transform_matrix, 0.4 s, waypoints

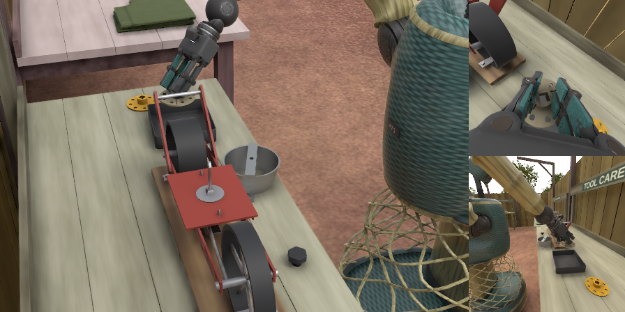R 670 -293 154, 63 37 -68, 50 -86 0, 28. Camera 857 1092 861, -20 -81 -55, -97 24 0
matrix: 0.586 0.504 0.634 0.670 0.343 -0.864 0.369 -0.293 0.734 0.002 -0.679 0.154; gripper: 0.028

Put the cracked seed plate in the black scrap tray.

matrix: 0.606 0.450 0.656 0.659 0.306 -0.893 0.330 -0.318 0.734 0.001 -0.679 0.071; gripper: 0.000
